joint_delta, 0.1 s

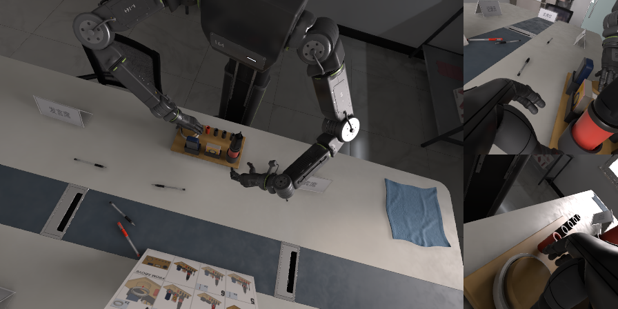R joints 71 39 -133 108 -80 20 109, 265 -109 48, 0 0 -100, -46 89 0, 81, tips 12 -17 100, 17 93 103, 3 93 104, -11 91 101, -24 88 86. L joints 6 48 -30 92 103 -65 -19, 347 182 116, -59 -53 -62, -74 65 15, 58, tips 13 -4 105, 20 -75 105, 5 -75 105, -8 -33 55, -18 -33 50. Torso joints 829. Base. Camera 679 180 935, -41 -6 -91, -44 89 14

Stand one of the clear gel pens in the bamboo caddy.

R527542531560451548558500t500500500i500501499m500502499r500505497l500504497 L500500500501500500500501t500500500i500500500m500500500r500499501l500500500 B500500500
